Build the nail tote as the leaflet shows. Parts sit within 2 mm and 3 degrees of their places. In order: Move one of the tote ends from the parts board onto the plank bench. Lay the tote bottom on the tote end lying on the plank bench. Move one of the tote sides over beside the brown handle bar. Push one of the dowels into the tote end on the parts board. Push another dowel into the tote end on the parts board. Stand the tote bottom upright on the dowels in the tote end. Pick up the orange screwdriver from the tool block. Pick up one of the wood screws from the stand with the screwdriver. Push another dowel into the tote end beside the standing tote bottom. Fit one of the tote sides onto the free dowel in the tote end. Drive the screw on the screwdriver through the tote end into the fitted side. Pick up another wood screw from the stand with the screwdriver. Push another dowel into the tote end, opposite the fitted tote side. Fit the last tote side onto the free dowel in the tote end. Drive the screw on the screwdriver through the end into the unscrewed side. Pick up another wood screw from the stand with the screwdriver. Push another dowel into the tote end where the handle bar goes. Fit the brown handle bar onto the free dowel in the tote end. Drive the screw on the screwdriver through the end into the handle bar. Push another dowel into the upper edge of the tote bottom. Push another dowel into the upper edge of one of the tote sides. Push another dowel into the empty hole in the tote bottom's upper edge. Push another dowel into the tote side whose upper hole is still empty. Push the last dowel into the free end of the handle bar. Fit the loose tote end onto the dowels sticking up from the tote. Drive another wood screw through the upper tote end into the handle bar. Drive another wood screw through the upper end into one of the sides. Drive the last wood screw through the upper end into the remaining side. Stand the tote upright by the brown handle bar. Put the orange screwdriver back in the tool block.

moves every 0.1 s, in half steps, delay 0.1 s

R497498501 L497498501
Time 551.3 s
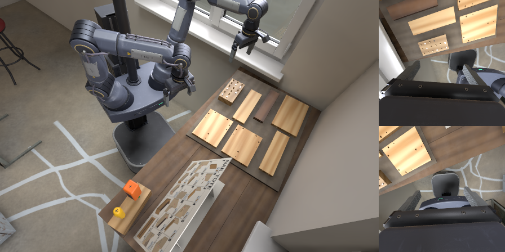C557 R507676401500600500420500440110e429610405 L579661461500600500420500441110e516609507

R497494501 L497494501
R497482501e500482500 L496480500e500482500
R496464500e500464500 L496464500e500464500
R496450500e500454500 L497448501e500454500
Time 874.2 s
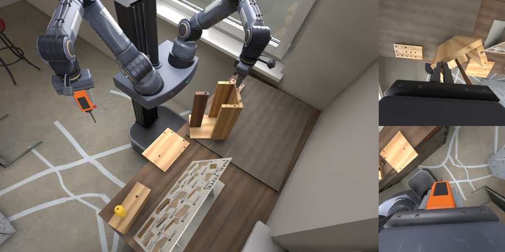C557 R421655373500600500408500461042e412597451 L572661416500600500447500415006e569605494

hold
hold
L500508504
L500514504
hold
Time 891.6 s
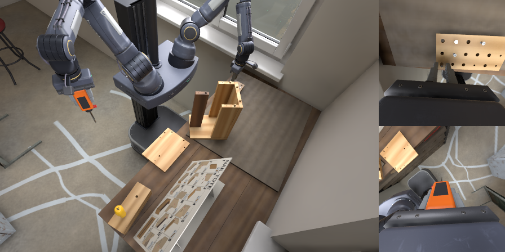C557 R421655373500600500408500461042e412597451 L593726489500600500442500419018e575608537

hold
L500500500
L500500500498500499482
hold
hold
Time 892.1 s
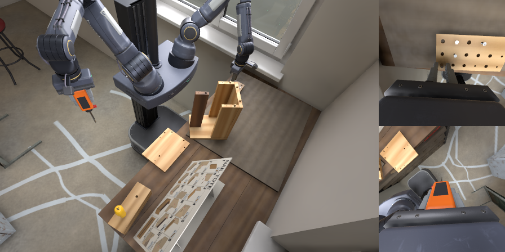C557 R421655373500600500408500461042e412597451 L593726489500600500442500419018e575608537

hold
hold
hold
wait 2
L499492502
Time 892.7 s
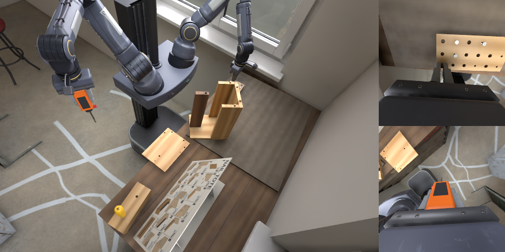C557 R421655373500600500408500461042e412597451 L593726489500600500442500419006e575608537

L497482501
L496464499
L496448494502500501500
L489428479
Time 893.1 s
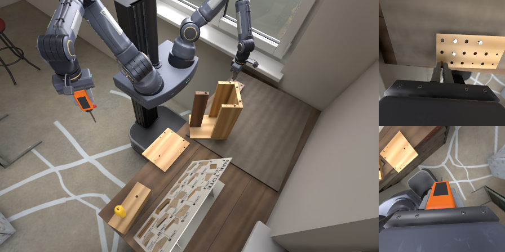C557 R421655373500600500408500461042e412597451 L592721489500600500442500419006e573606538

L478418462504500501500
L469412446504500501500e469474491
L462408435506500502500e476480485
L459412432e482484480
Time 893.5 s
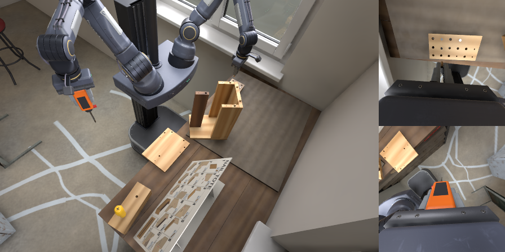C557 R421655373500600500408500461042e412597451 L588704480500600502442502419006e565599537

L456410428504502501500e487486478
L454412429
L451414431501502503500
L449414430
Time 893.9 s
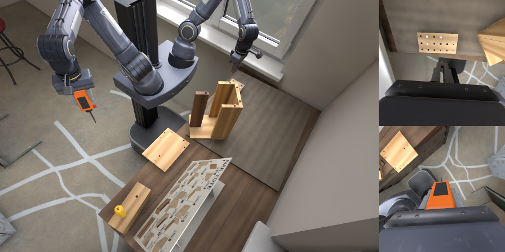C557 R421655373500600500408500461042e412597451 L578686465499600505441503419006e562596533

L447418431
L444420428497502503500
L441424429
L442426427497500503500
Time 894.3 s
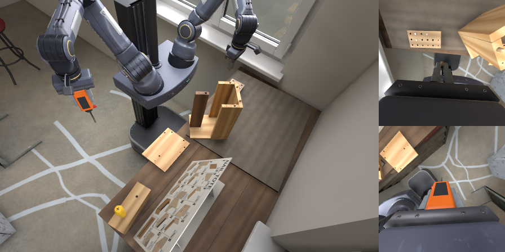C557 R421655373500600500408500461042e412597451 L569670452498600504440502420006e562595526

L439432424e514510435
L434438418497500501500
L434450414
L435466410496500499500
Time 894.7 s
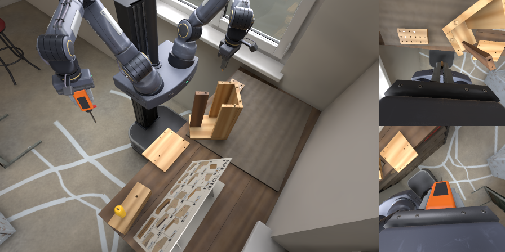C557 R421655373500600500408500461042e412597451 L554655433497600503440500420006e563597512

L437480404496498499500
L439494401495498496500
L446508405495498496500e476526399
L458522425495498496500e480526422
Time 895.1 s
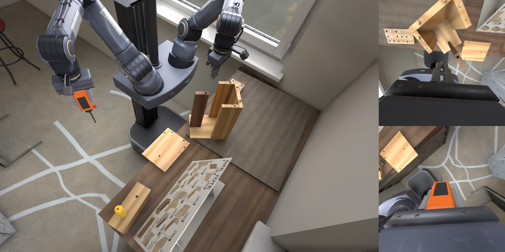C557 R421655373500600500408500461042e412597451 L541651413499600501441500419006e560600491

L473530452e487520448
L489530479e496512477
L498524495e503506492
Le503502499
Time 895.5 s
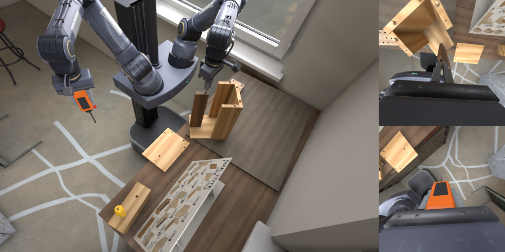C557 R421655373500600500408500461042e412597451 L536657404500600500442500419006e557604479

hold
L500500504
hold
hold
hold
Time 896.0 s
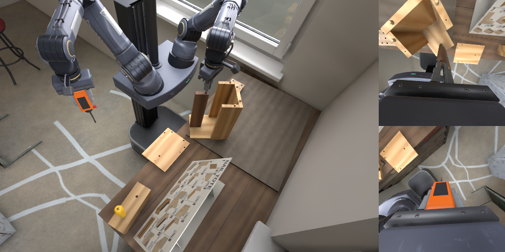C557 R421655373500600500408500461042e412597451 L536658404500600499442499419006e558604480

hold
L499502504
L499506504
L500508504
L501508503
L501508503
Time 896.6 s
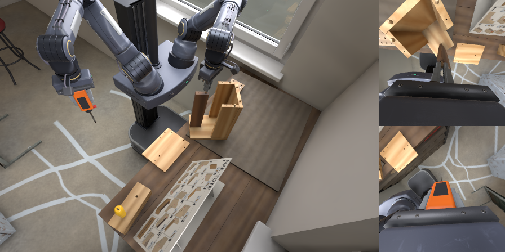C557 R421655373500600500408500461042e412597451 L536660404500600499442499419006e558604480

L499506502
hold
L501502503
hold
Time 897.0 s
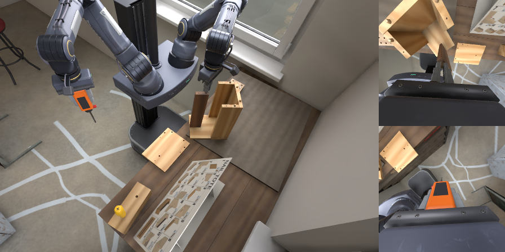C557 R421655373500600500408500461042e412597451 L536661404500600500442500419006e558605479

hold
L501506503
L501512503
hold
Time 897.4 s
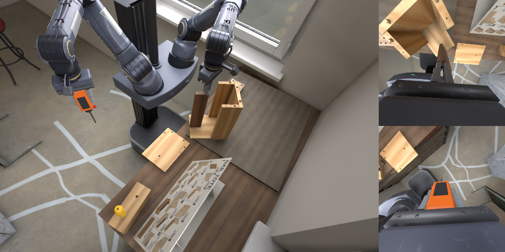C557 R421655373500600500408500461042e412597451 L536661404500600499442499419006e558605480

L499504502500500500512
hold
hold
hold
